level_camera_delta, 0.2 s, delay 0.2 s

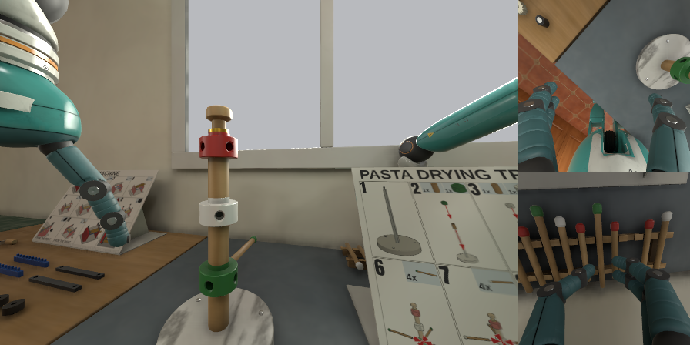R 393 171 463, -10 99 2, -96 -10 26, 24, tips 0 -21 146, 12 20 147, -12 20 147. L -212 63 144, 1 100 0, 86 0 51, 126, tips 0 75 145, 12 -74 147, -12 -74 147. Base. Head -31 0. Camera 255, 0 0 100, 100 0 0

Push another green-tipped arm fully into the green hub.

R501510500500500500493t500505500i500495500m500494500 B500500500
